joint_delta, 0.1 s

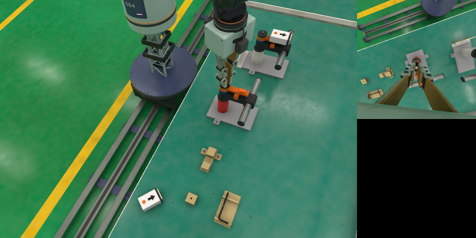R joints -52 42 101 0 38 168, 513 623 191, 0 0 -100, -90 44 0, 9. Torso joints 189. Camera 1100 797 922, -44 -30 -85, -43 90 -9

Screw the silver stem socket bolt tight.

R500501500500499501510
